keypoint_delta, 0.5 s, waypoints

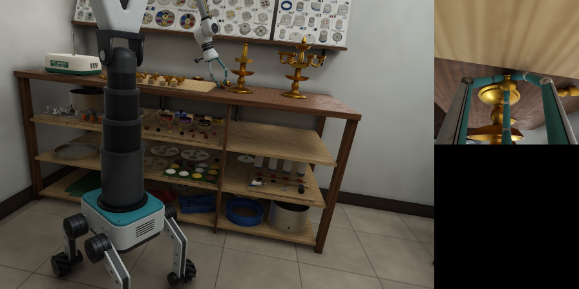R 38 191 1591, 42 91 1, 43 -21 88, 20, tips 0 -15 200, 16 10 199, -14 8 199. Base. Camera 1016, 3 33 94, 100 -10 0

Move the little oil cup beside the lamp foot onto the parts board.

R500500501503500503499502495t500498500i502501500m507496500 B500500500
